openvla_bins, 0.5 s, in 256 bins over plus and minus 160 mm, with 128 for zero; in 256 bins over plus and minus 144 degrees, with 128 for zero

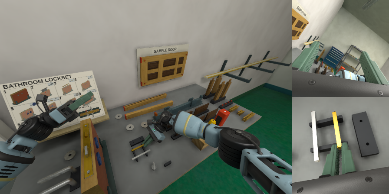R -4 280 621, -63 77 13, -46 -50 73, 7. L -233 -4 424, 79 -58 21, 37 17 -91, 78. Base. Head 2 35. Camera 1429, 0 -82 -57

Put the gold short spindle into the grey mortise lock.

116 108 99 128 128 128 0 128 128 128 128 128 128 180 128 128 128 128 128
